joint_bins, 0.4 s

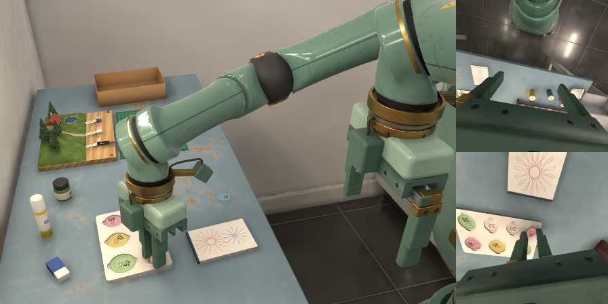R joints 70 21 -62 71 94 -111 49, 596 -147 23, 6 5 -100, -48 88 1, 19. L joints 126 21 -102 123 136 -90 124, 349 45 210, 0 0 -100, 0 100 0, 110. Torso joints 277. Camera 611 381 552, -21 -81 -55, -97 25 0

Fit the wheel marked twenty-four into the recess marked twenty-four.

128 128 128 128 128 128 128 78 128 128 128 128 128 128 128 255 128
